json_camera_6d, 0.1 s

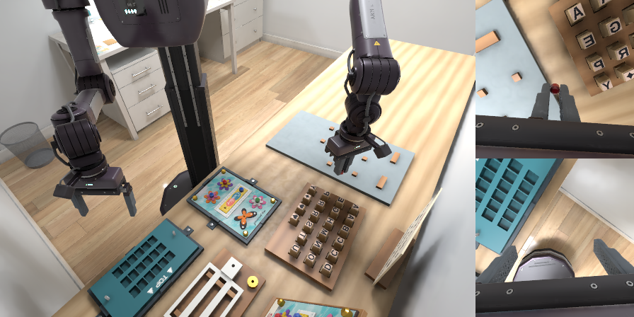R -319 128 646, 0 81 59, -100 -1 0, 110. L 292 30 739, 6 69 72, -93 30 -21, 13. Base. Camera 646, -5 -69 -72
{"right": {"position": [-0.319, 0.128, 0.646], "rotation": [-0.004, 0.591, -0.807, -1.000, -0.006, 0.001], "gripper": 0.110}, "left": {"position": [0.292, 0.030, 0.739], "rotation": [0.359, 0.658, -0.662, -0.932, 0.295, -0.212], "gripper": 0.013}, "base": [0.000, 0.000, 0.000]}

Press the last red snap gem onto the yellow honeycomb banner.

{"right": {"position": [-0.319, 0.127, 0.646], "rotation": [-0.004, 0.590, -0.807, -1.000, -0.006, 0.001], "gripper": 0.110}, "left": {"position": [0.232, 0.042, 0.732], "rotation": [0.359, 0.658, -0.662, -0.932, 0.291, -0.216], "gripper": 0.000}, "base": [0.000, 0.000, 0.000]}
